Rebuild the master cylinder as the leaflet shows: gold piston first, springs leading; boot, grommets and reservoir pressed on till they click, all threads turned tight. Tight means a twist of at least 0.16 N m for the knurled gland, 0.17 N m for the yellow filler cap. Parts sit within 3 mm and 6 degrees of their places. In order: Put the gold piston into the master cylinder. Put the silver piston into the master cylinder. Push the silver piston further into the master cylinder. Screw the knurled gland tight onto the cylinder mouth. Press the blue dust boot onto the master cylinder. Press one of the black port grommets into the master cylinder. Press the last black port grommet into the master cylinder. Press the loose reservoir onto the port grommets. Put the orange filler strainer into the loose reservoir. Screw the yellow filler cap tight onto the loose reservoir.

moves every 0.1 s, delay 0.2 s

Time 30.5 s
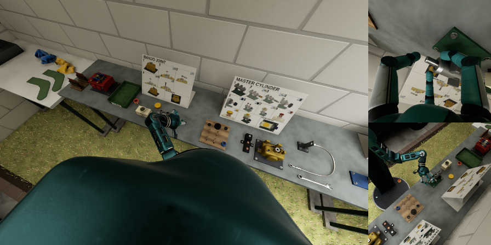C561 R489682354523577560407499536058t500460652i531518652m469518652e490643268

R543486495493501505500
R551492497490502507500
R556495498488504507500
R559499499488506507500t500501500
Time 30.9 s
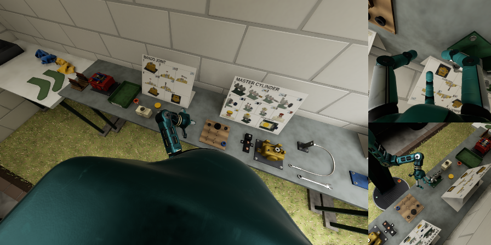C561 R505676352518583553407496538058t500462653i532519652m468518652e496645267

R560503499488508506500
R559508499487510505500
R559512499484511507500
R555514500482512509500
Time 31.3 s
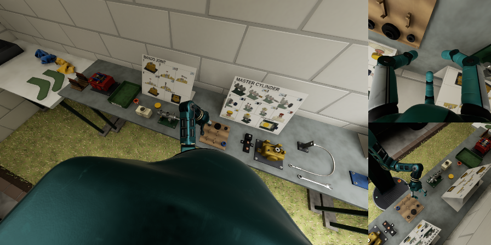C561 R531677351514593534413495548058t500463653i532519652m468518652e504641276

R549515501481511509500
R539513501483509508500
R527509500487506506500
R516505499492504504500
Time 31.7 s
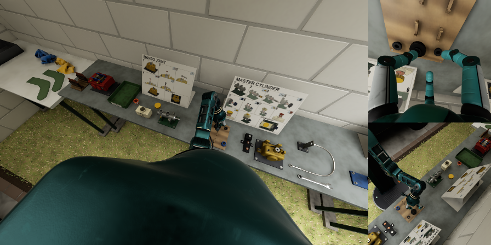C561 R550683350505599510421498561058t500463653i532519652m468518652e514634289

R506502499
R501500499
hold
hold
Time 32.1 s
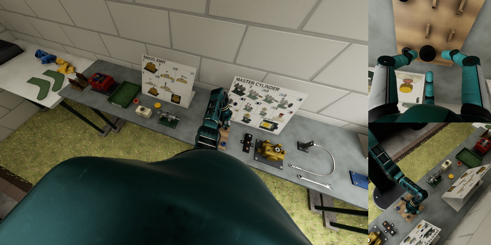C561 R555685349500600500424500565058t500463653i532519652m468518652e521625299

R501506501500505500500
R502512502500510500500
R502516502500509500500
R502518501500506500500
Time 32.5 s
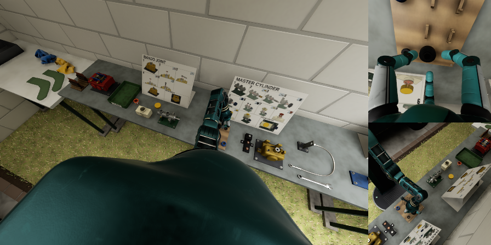C561 R556688350500600500429500570058t500463653i532519652m468518652e522623300

R501518500500504500500
R500515500
R500509500
hold
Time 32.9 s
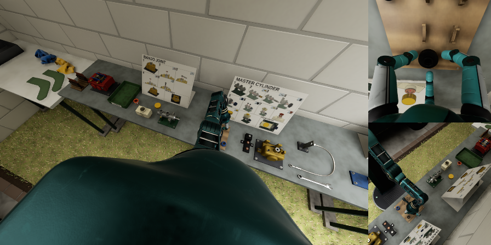C561 R556694350500600500433500574058t500463653i532519652m468518652e523620303

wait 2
Rt500503500i498499500m502499500
Rt500505500i496498500m504498500
Rt500505500
Rt500505500i496498500m504498500
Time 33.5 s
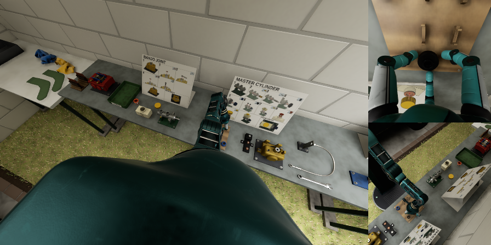C561 R556696350500600500433500574057t500464653i532518652m468518652e524619304

Rt500505500i496498500m504498500
Rt500505500i496498500
Rt500500499i496498500m499500500
Rt500499499i496498500
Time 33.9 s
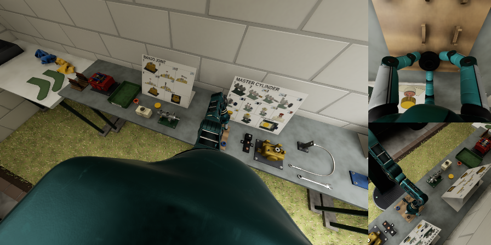C561 R556696350500600500433500574045t500470653i527515652m473516652e523619304

Rt500505499i497498499m505497499
Rt500511497i491495496m512493496
Rt500515495i485491493m517490493
Rt500514495i484491493m517490493
R500499500
R499491500
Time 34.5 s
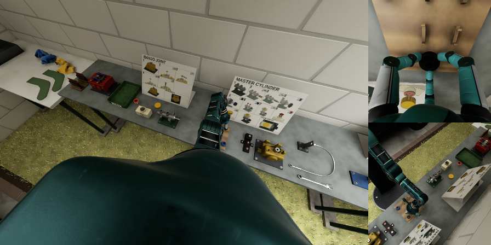C561 R556696350500600500433500574041t500472652i524514652m474515652e523619304

R499481500501500499500
R499473500505499497500
R499470499509499495500
R499467498514499493500
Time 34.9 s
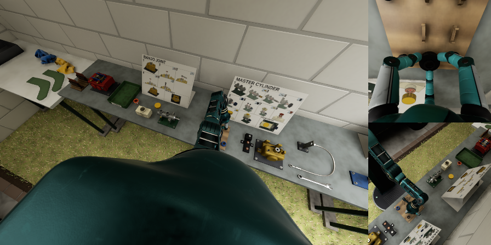C561 R556692350501600500433500574041t500472652i524514652m474515652e523621302

R498466497519499491500
R498466497520498490500
R499466498520498490500
R499471498517499491500
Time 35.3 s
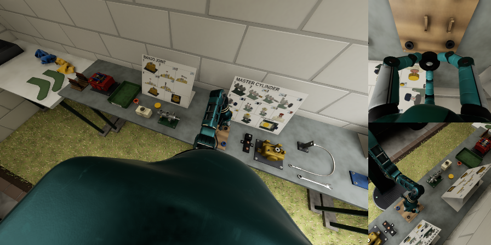C561 R556676350512596524431491572041t500472652i524514652m474515652e516635286

R499480498512499494500m517492493
R500488500507499497500m517492493
Rm517492493
Rm517492493
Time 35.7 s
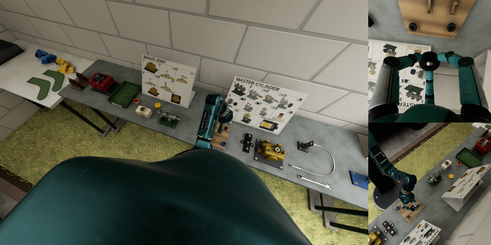C561 R556665350521587545428483568041t500472652i524514652m474515652e513640279

Rm517492493
Rm517492493
Rm517492493 B505500495
Rm517492493 B518500483
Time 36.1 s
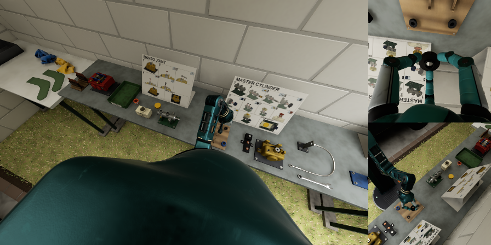C561 R556664350522586546428482567041t500472652i524514652m474515652e513640278

Rt500514495m517493493 B532499470
R503503504500500500500m517493493 B537499464
Rm517493493 B531499470
Rm517493493 B516500485
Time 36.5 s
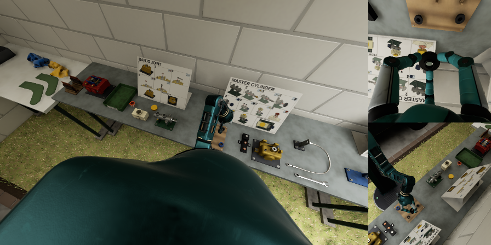C561 R557664351522586546428482567041t500472652i524514652m474515652e516640282

Rm517493493
Rm518493493
Rm518493494
Rm518493494
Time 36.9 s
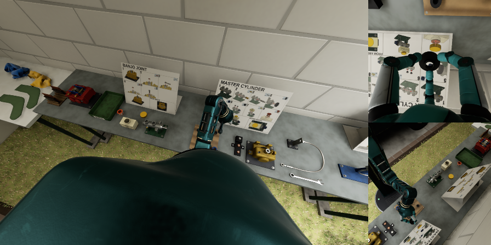C561 R556665349522586546428482567040t500472652i524514652m474515652e512640277

Rm518493494
Ri485492493m518493493
Ri485492493m518493493
Rm518494493
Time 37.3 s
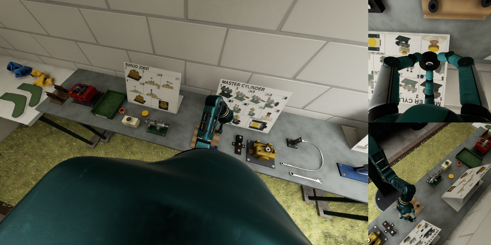C561 R556665350522586546428482567040t500472652i524514652m474515652e513640277

Ri485492494m518494493
R499500500i485492494m518494493
R495501501501496502500i485492494m518494493
R488501499501491505500i485492494m518494493
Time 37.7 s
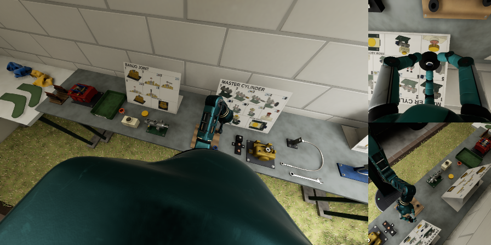C561 R556664350522586546428482567040t500472652i524514652m474515652e513640279

R478500495503486509500i484492494m518494493
R470500493504482512500i484492494m518494493
R464502493505480516500i484492493m518494493
R462504494505479519500i484492493m518494493
